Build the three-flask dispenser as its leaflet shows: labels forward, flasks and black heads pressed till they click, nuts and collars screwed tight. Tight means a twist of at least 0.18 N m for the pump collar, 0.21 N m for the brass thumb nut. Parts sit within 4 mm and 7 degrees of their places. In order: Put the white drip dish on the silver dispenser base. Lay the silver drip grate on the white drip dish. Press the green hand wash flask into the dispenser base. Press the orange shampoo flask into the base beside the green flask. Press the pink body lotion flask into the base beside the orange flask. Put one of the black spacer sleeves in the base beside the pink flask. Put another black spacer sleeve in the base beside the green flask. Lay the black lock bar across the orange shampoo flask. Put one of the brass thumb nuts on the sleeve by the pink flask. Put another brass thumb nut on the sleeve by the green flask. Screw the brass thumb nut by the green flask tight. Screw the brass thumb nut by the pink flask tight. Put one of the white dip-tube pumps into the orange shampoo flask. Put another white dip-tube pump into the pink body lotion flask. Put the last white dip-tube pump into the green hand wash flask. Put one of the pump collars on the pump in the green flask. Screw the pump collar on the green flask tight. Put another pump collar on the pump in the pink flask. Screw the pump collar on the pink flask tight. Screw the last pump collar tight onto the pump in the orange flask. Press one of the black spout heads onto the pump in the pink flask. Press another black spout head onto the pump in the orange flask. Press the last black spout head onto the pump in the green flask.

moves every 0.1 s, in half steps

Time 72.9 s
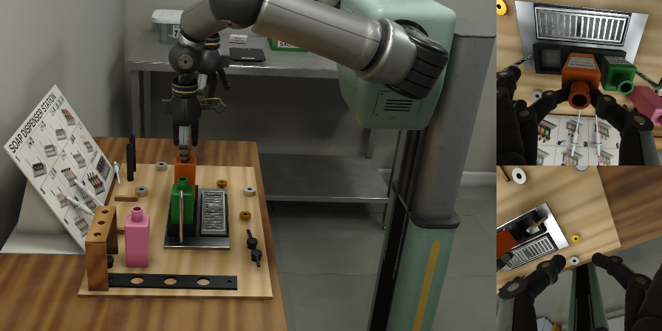C526 R477630612499600500528501596031t500474645i523602630m500523646r477603629e511534674 L470646560501600501506501400018t500519644i523424646m500484646r477424646e498543498

hold
hold
L503498496
Li500499499r500499499
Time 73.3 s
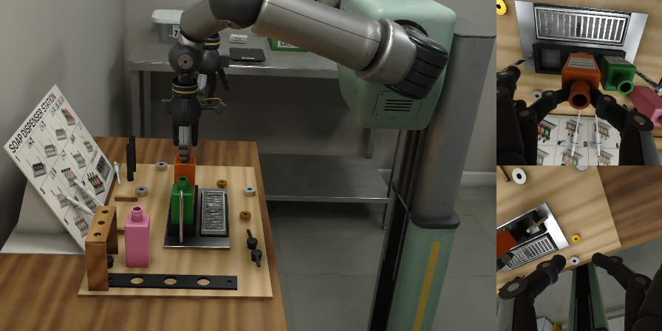C526 R477630612499600500528501596031t500474645i523602630m500523646r477603629e511534674 L470646560501600501506501400018t500519644i523424646m500484646r477424646e498543497

hold
hold
L502502498502500500500
L500506498
L498510498504500499500
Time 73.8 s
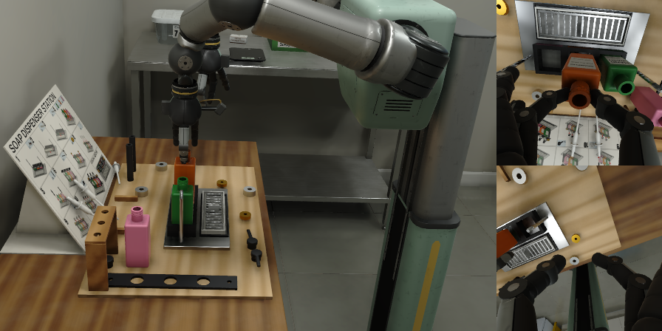C526 R477630612499600500528501596031t500474645i523602630m500523646r477603629e511534674 L470647560501600502506502400018t500519644i523423645m500484646r477423645e498544497

L498514498504500499500
L501514496
L502516498502500500500
L502520498
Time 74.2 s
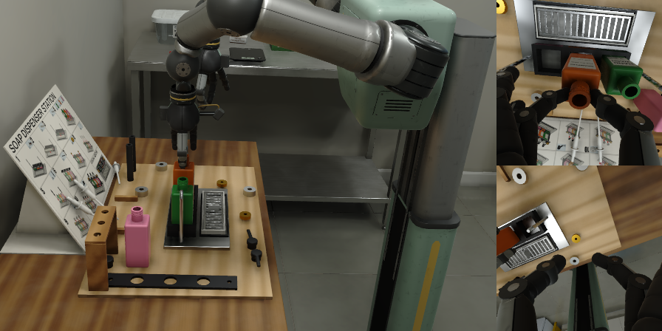C526 R477630612499600500528501596031t500474645i523602630m500523646r477603629e511534674 L469650560502600504506504400018t500519644i523423645m500484646r477423645e497547496

L502522498
L502518498
L502512498
L502504498
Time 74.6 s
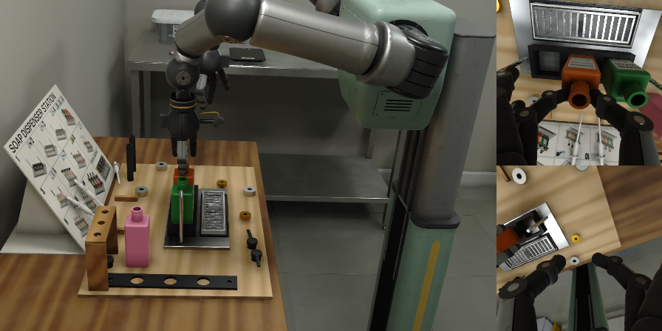C526 R477630612499600500528501596031t500474645i523602630m500523646r477603629e511534674 L469655560502600504506504400018t500519644i523423645m500484646r477423645e496550496

hold
hold
L502502498t500485494i500499500m500524489r500499500
L502506498t500480491m500531483
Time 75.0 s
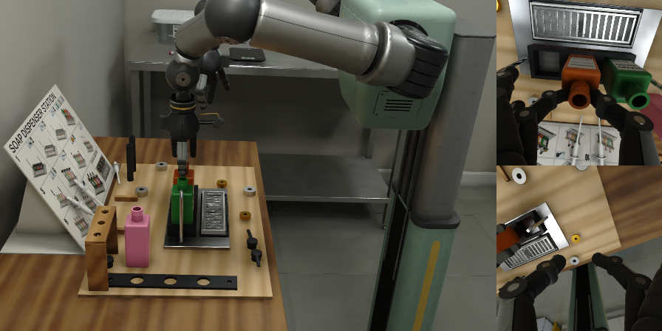C526 R477630612499600500528501596031t500474645i523602630m500523646r477603629e511534674 L469655560502600504507504400018t500519644i523422645m500484646r477422645e496550496

L502512498t500479491m500532483
L502516498m500533482
L502518498t500479491
L504526499t500477490m500536480
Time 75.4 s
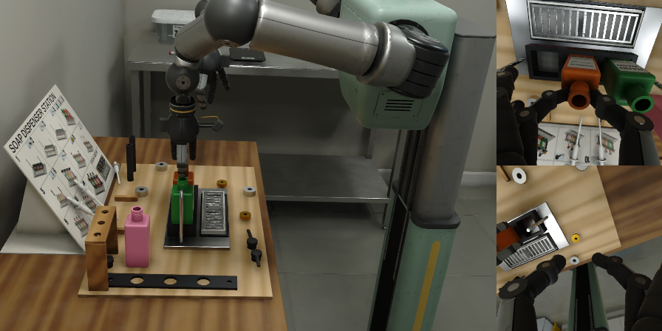C526 R478630612499600500528501596031t500474645i523602630m500523646r477603629e511534674 L469657560502600504507504400017t500518644i523422645m500484646r477422645e496551497

L504532499t500473486m500541474
L502534498t500469483m500546468
L502534498t500465479m500550461
L502534498t500462476m500553455
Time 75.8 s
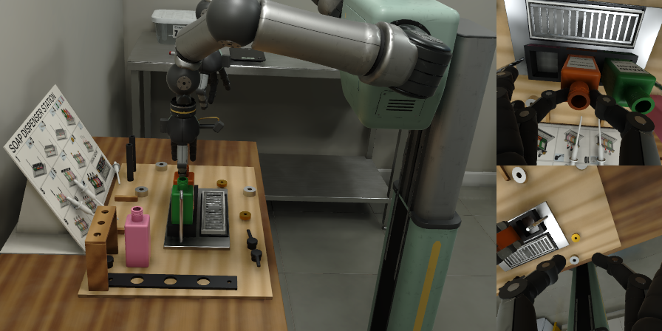C526 R478630612499600500528501596031t500474645i523602630m500523646r477603629e511534674 L469658560501600503507503400016t500517643i523422645m500484645r477422645e496552497

Lt500460473m500556449
L504534499i500501500
hold
hold
L504530499
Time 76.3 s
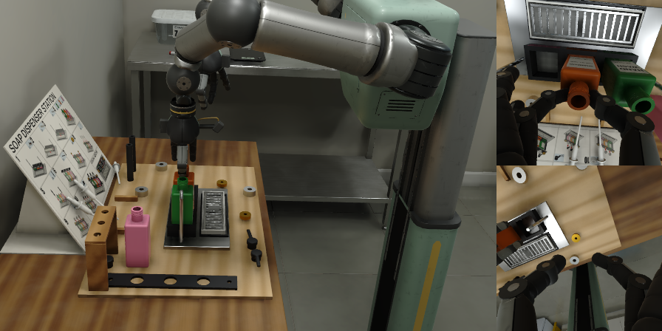C526 R478630612499600500528501596031t500474645i523602630m500523646r477603629e511534674 L469658560501600504507504400015t500517642i523423645m500484645r477422645e496552497

L504524499
L504516499
L504506499e500498500
L504498499
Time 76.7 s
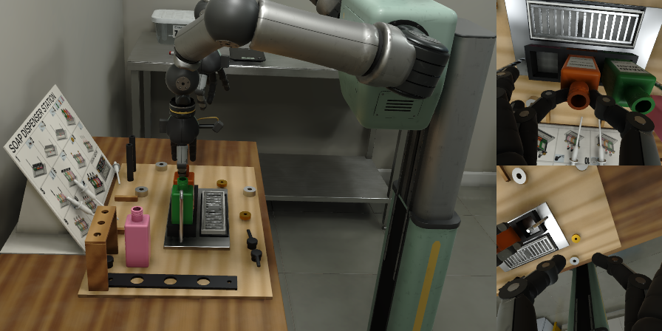C526 R477630612499600500528501596031t500474645i523602630m500523646r477603629e511534674 L469658560502600504507504400015t500517642i523423645m500484645r477422645e496552497

L504492501
L504488499
L504488499t500463477m500553456r500501500
Lt500460473m500555449
hold
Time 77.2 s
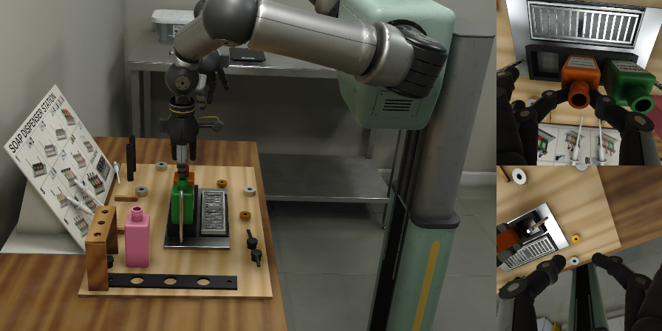C526 R477630612499600500528501596031t500474645i523602630m500523646r477603629e511534674 L469657560502600504506504400015t500517643i523423645m500484646r477423645e496551496

Lt500460472
hold
Lt500468481m500548465
Lt500488495m500519492
Lt500501500m500501500
Lm500500499
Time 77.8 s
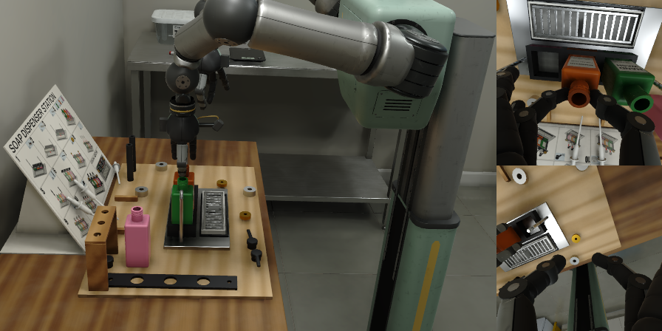C526 R477630612499600500528501596031t500474645i523602630m500523646r477603629e511534674 L469656560502600504506504400019t500519643i523423645m500482647r477423645e496551496

Lm500500499
Lt500500499
Lt500502500m500499500
Lt500503500m500498500
Lm500498499
Li500498499r500498499
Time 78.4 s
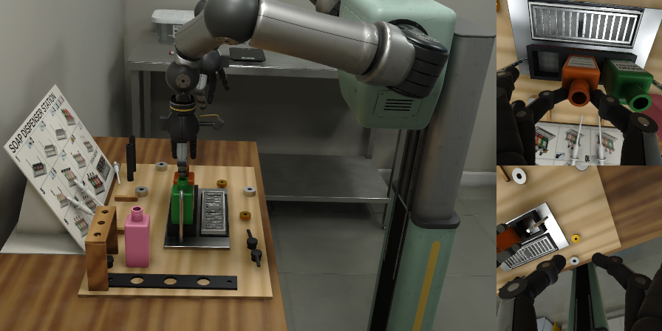C526 R477630612499600500528501596031t500474645i523602630m500523646r477603629e511534674 L469656560502600504507504400025t500522643i523423645m500480646r477423645e496550496

R500498498t500501500m500499500 L502498498t500502500i500488494m500497500r500488494
R490498501500508500500t500503499m500496499r500499501 L502490498t500502501i500483491m500497501r500483491
R473498504500518500500t500511497i500498502m500483495r500496504 L502478498t500502501i500484490r500484490
R446500508500532500500t500501500i500500499m500498500r500500501 L501462496i500487491r500487491
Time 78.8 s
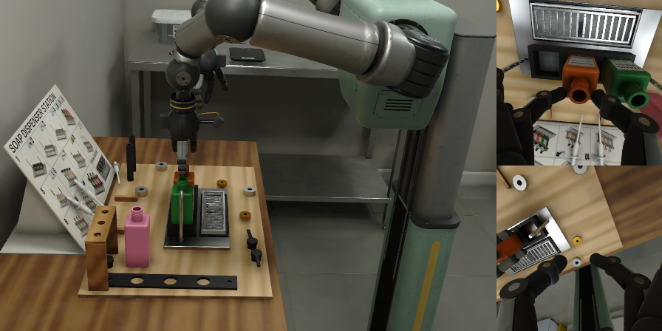C526 R474630613499600499535501594022t500478644i523602630m500517645r477602630e510535674 L469654560502600504506504400030t500524644i523407637m500477646r477408637e497549496

R422502511500544500500t500498501m500505502r500501499 L497450490500504500500t500503501i500491493m500497500r500491493
R399512516500558500500i500502498 L492452473500514502500i500494495r500494495
R384526518500566500500i500502498 L486462454500524502500m500498500
R382548518502568500500r500503497e450540440 L476480428500534500500i500498498r500498498e515474464
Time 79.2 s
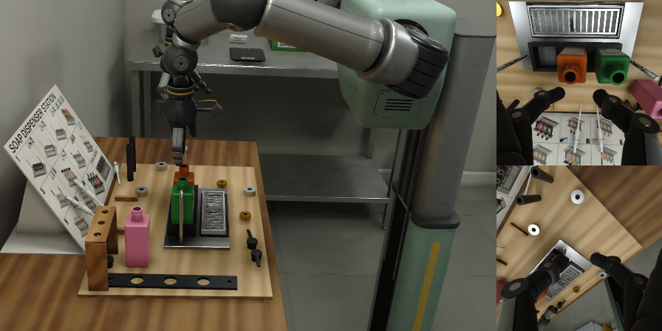C526 R453633617500600499569500572028t500476644i523599632m500522647r477600631e503539667 L467645555501600504497504400034t500526645i523399631m500475646r477400631e499543491

R382564518502568502500r500503497e445552432 L469492409498544500500r500497497
R393570517502562502500e449560430 L464498398498550502500i500497497
R409564513500554502500i500503498 L464498396498552502500
R436548511499538504500 L465498394498554502500e517498454
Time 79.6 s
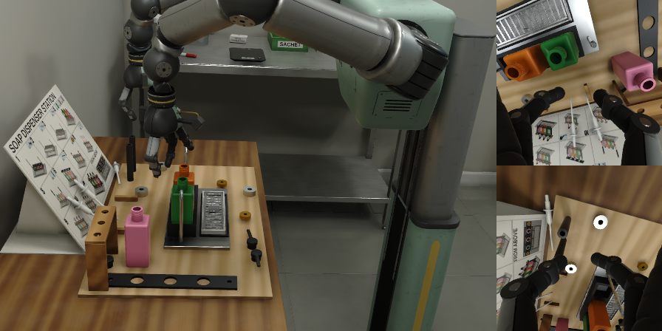C526 R429647620501600499594499534029t500476645i523598633m500522647r477600631e493551653 L459644534501600503462503408035t500527645i523400631m500475646r477400631e504538481

R463528507501524504500i500504496 L466498396498554502500e512512455
R486510502 L471504409498548500500e505526462
L475510424498540500500e499528476
R502498498500500500500 L483514449498528502500e498524484
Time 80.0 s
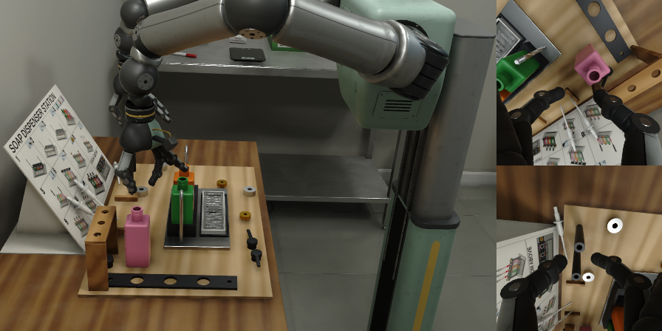C526 R424651621499600500597501523029t500476645i523602629m500522647r477600631e491555649 L451645515501600502432503427035t500527645i523400631m500475646r477400631e506542472

L492518471498516502500e495528489
L498512488e494522497
L501504496500502500500e493514503
L502496500
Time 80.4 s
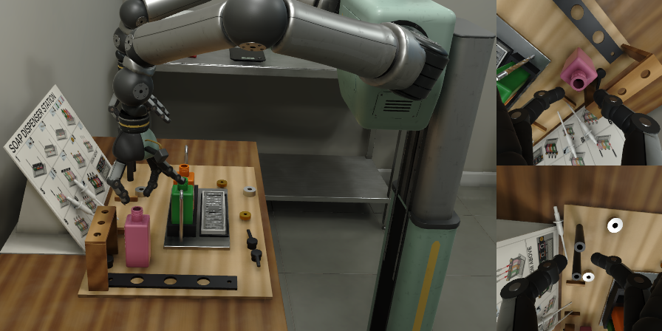C526 R424651621500600500597500523029t500476645i523602629m500522647r477600631e491555648 L450648510501600502427502432035t500527645i523400631m500475646r477400631e506545469

hold
hold
hold
L502500502
R504498499
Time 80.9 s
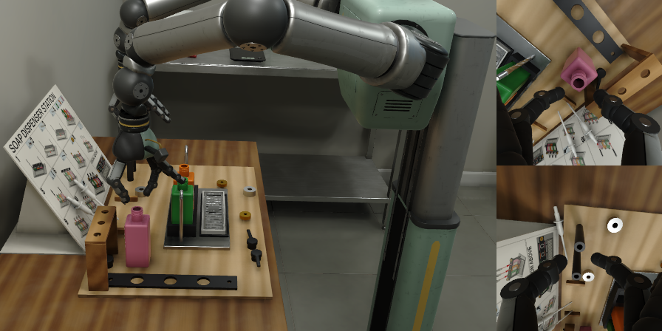C526 R424651621500600500597500523029t500476645i523602629m500522647r477600631e491555648 L450648510501600502427502432035t500527645i523400631m500475646r477400631e506545469

L504498503
hold
hold
hold
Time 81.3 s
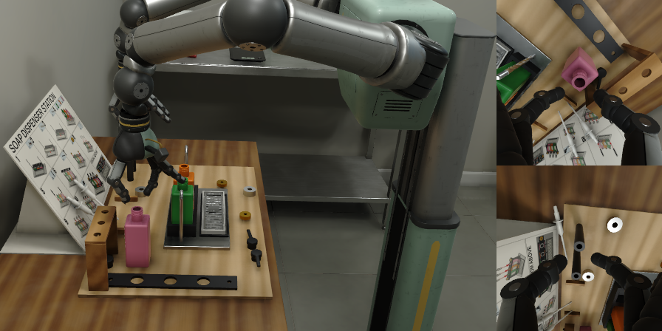C526 R424651621500600500597500523029t500476645i523602629m500522647r477600631e491555648 L450648511501600502427502432035t500527645i523400631m500475646r477400631e506545470

L502508500
L502518500
L502530498
L502536498
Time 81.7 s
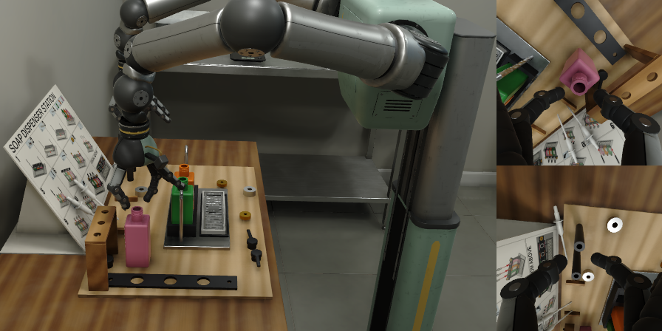C526 R424651621500600500597500523029t500476645i523602629m500522647r477600631e491555648 L450653511501600502427502432035t500527645i523400631m500475646r477400631e505548470

L502538500
L504532501t500498500i500498498m500501500r500498498
L504522501t500495500m500505500
L502514500t500492500m500508500
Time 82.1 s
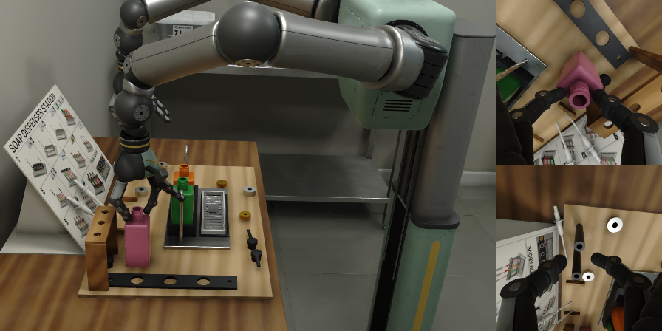C526 R424651621500600500597500523029t500476645i523602629m500522647r477600631e491555648 L450659511501600502427502432029t500524645i523400632m500477646r477400632e504552470

L502506500t500495500m500510500
Lt500495500i500497497m500505500r500497497
Lt500499500m500501500
Lt500489496i500498498m500515494r500498498
Lt500479491i500501501m500531484r500501501
